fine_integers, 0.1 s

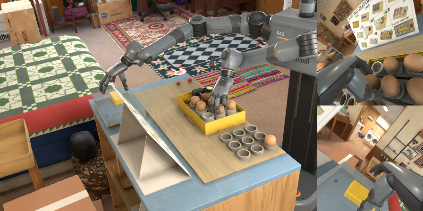R 735 -572 902, 17 -5 -98, 93 -31 18, 96, tips 17 -13 122, 29 106 123, 6 107 125, -13 40 67. L 505 -113 876, -2 0 -100, -94 -33 2, 46, tips 17 -15 123, 26 -77 125, 6 -78 125, -13 -41 58. Base. Camera 1538 758 1704, -54 -67 -51, -74 66 -9
73487,-57168,90205,24278,17513,1616,9600,1719,-1293,12189,2907,10598,12305,560,10665,12474,-1312,4034,6652,50539,-11271,87586,25544,-18078,-189,4598,1667,-1482,12342,2626,-7676,12458,560,-7784,12492,-1341,-4149,5772,0,0,0

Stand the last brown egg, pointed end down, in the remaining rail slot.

73486,-57171,90208,24278,17513,1617,9600,1733,-1296,12206,2914,10604,12302,560,10670,12513,-1320,4033,6662,50507,-11286,88267,25541,-18078,-190,4992,1670,-1319,12340,2687,-7959,12450,560,-8037,12485,-1340,-4041,6339,4,0,4
